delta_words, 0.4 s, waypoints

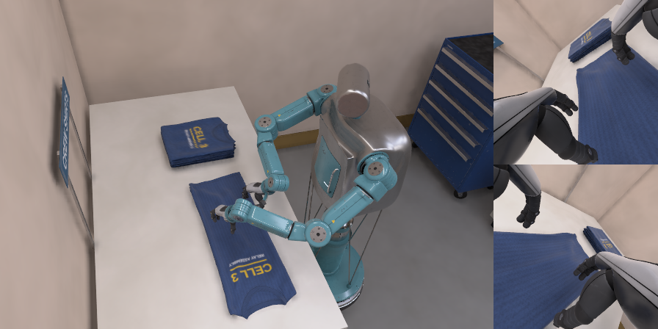R 80 1357 1156, 0 100 0, -72 0 69, 76, tips 15 1 124, 21 92 125, 4 92 125. L -39 1354 1034, 0 100 0, 71 0 -70, 76, tips 15 -1 124, 21 -92 126, 4 -92 125. Base. Camera 2258, 3 70 72, 100 -4 0

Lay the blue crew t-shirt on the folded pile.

R right 1 near 2 tipaway 0t500500500i500500500m500500500 L right 1 near 2 tipaway 0 open 1t500500500i500500500m500500500 B500577425
